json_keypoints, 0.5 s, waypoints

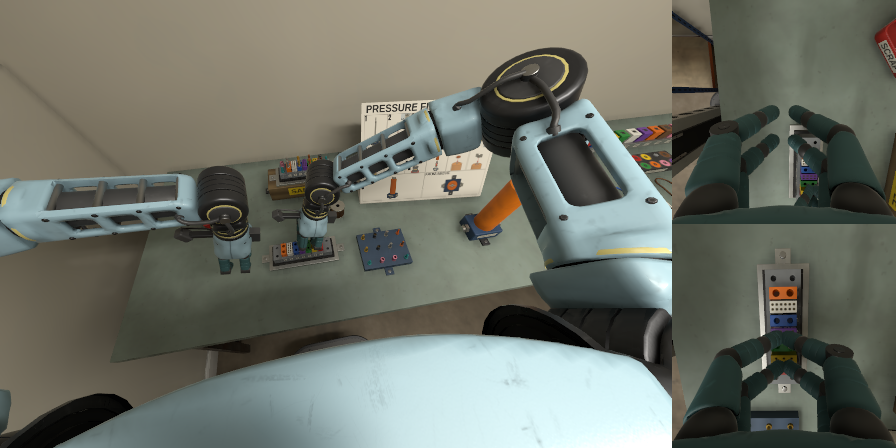R 410 12 80, 0 25 -97, 100 -2 0, 0, tips 19 -7 128, 19 4 127, -19 5 127, -19 -6 127. L 359 166 141, 1 25 -97, 100 -3 0, 9, tips 19 12 131, 19 -12 131, -19 -13 131, -19 12 131. Base. Head -11 58. Camera 122 -12 616, 51 -10 -85, -19 -98 0
{"right": {"points": [410.2, -17.8, 196.3, 400.4, 12.3, 80.1, 420.4, 11.8, 80.0], "thumb": [18.6, -6.8, 128.1], "index": [18.6, 4.1, 127.0], "middle": [-18.6, 5.0, 127.5], "ring": [-18.6, -5.8, 127.4]}, "left": {"points": [358.3, 136.8, 257.2, 373.5, 166.1, 140.9, 344.9, 166.8, 140.9], "thumb": [18.6, 12.4, 131.3], "index": [18.6, -12.5, 130.9], "middle": [-18.6, -12.7, 131.3], "ring": [-18.6, 12.4, 131.1]}, "base": [0.0, 0.0, 0.000], "head": [-0.190, 1.016]}

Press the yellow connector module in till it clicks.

{"right": {"points": [410.1, -18.4, 189.0, 396.0, 11.8, 72.8, 424.6, 11.1, 72.7], "thumb": [18.6, -12.7, 131.0], "index": [18.6, 12.6, 131.2], "middle": [-18.6, 12.5, 131.3], "ring": [-18.6, -12.8, 131.0]}, "left": {"points": [358.2, 136.5, 257.2, 373.4, 165.9, 141.0, 345.0, 166.6, 140.9], "thumb": [18.6, 11.9, 130.7], "index": [18.6, -12.8, 131.0], "middle": [-18.6, -13.2, 131.9], "ring": [-18.6, 12.5, 131.5]}, "base": [-0.2, -0.2, 0.000]}
